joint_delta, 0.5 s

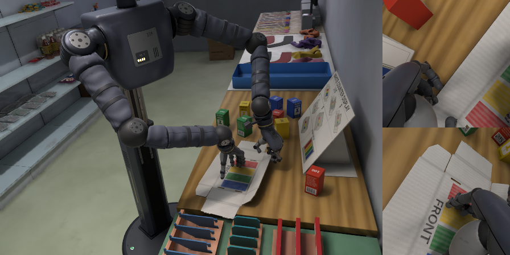R joints 45 2 -87 66 69 -54 -48, 376 112 26, 2 -17 -99, -30 94 -16, 96, tips 15 -7 124, 21 101 125, 1 110 124, -12 102 122, -28 101 104. L joints 53 49 -95 92 44 -53 67, 453 250 45, -36 -3 -93, -93 -9 37, 28, tips 16 -16 107, 16 -76 106, 6 -43 75, -10 -40 66, -21 -39 59. Torso joints 869. Base. Camera 1105 -624 825, -68 54 -49, 67 74 -12

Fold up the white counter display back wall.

R498483478469472484529486t500500500i500501500m498490505r500500500l500500500 L444544502639340458629495t500500500i501508500m500500500r500500500l500500501 T499 B500500500
